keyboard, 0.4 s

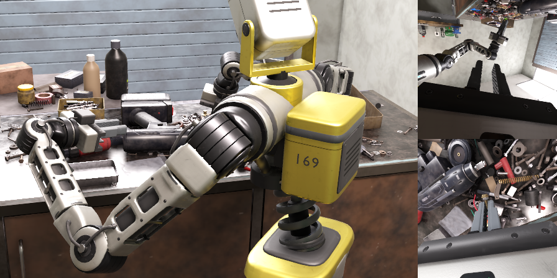R 30 661 1672, -21 94 25, 96 25 -11, 5. L -194 528 1320, 71 15 68, -66 -18 73, 20. Camera 1619, 1 39 92, 100 -3 0

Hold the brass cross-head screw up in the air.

R> a23 r9 s18 i2 q16 l3 x4 L> a12 f11 w11 i5 q1 j4
